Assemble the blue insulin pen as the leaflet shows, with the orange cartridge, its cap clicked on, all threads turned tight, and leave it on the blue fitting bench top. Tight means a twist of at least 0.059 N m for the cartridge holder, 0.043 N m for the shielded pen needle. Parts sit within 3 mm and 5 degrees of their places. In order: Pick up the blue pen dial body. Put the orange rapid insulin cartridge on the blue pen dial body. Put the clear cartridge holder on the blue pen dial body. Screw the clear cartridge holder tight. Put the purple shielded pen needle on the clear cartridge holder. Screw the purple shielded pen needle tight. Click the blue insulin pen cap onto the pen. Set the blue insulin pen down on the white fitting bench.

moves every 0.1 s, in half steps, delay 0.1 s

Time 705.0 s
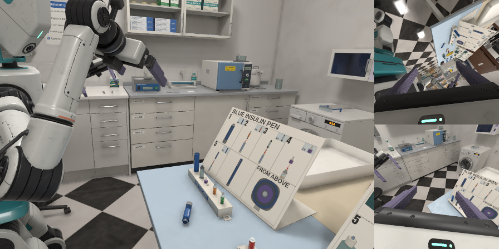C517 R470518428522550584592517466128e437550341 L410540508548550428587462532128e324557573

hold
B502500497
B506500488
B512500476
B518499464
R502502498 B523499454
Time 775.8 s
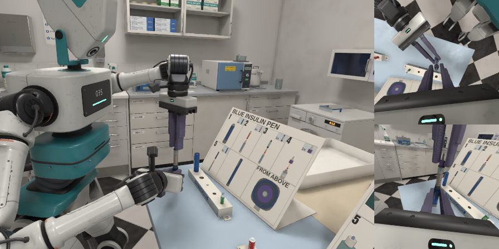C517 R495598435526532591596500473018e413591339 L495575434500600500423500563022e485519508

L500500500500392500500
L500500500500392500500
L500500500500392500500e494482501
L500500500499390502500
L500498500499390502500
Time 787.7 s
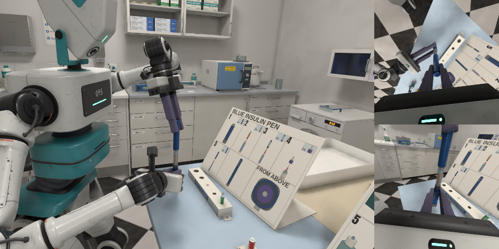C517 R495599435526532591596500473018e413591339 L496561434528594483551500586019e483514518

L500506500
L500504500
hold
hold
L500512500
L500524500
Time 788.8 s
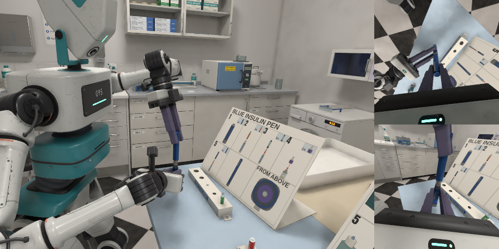C517 R495599435526532591596500473018e413591339 L496571433528594483551500586019e485519519

L500526500
L500518500
L500516500
L500514500
L500516502
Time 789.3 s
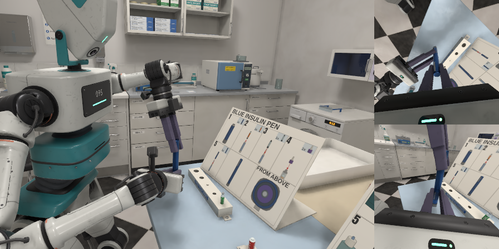C517 R495599435526533591596500473018e413592339 L496578433528594483551500586019e485522519

L500516502
hold
L500506500
L500498500
L500494500
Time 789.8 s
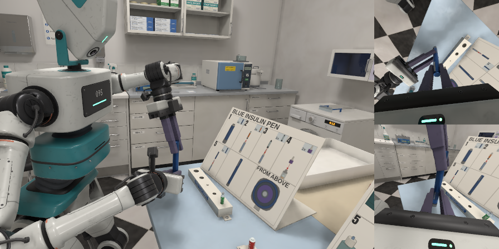C517 R495599435526533591596500473018e413592339 L496578433528594482551501586019e485522520

L500490500
L500492500
hold
hold
L500502500498500500517
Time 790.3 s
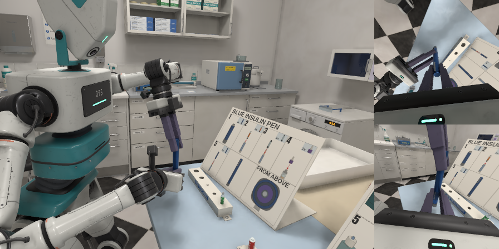C517 R495598435526532591596500473018e413592339 L496577434529594483551500586019e485521519

L500504500
L500504500
hold
hold
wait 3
L493480504
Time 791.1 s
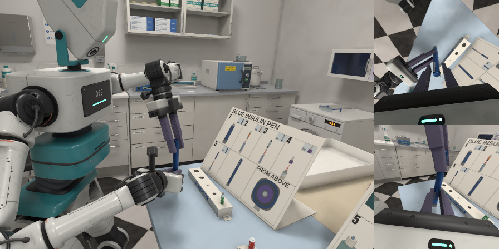C517 R495599435526532591596500473018e413592339 L496578433529594482551501586036e485522520

L488460511
L488450526
L492452543
R499504502493494498500 L501468568
R497506503484488496500 L510486590
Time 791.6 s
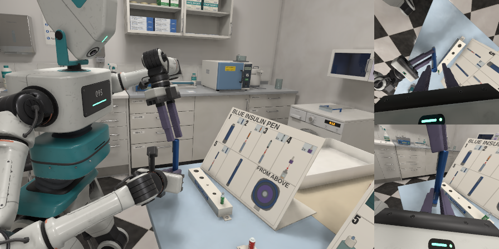C517 R495599435526532591596500473019e413592339 L494568439529594482551501586036e484518525

R497508505478482495500 L515494599e474510595
R495510505474478494500 L515496599e466510595
R495512503470476495500 L515494599
R497514503470478495500 L515494599
R497512503469478493500 L515494599
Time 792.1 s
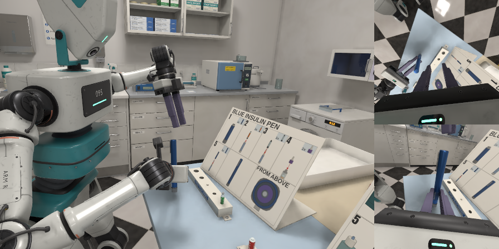C517 R494601436512550586599492491018e425587340 L497565465529594482551501586036e476521550

R497512503469478493500 L514494596
R497512503469480493500 L512496581
R498512500469482491500 L510496564
R498510499469482491500 L504498534
R498510499469482491500 L502500510
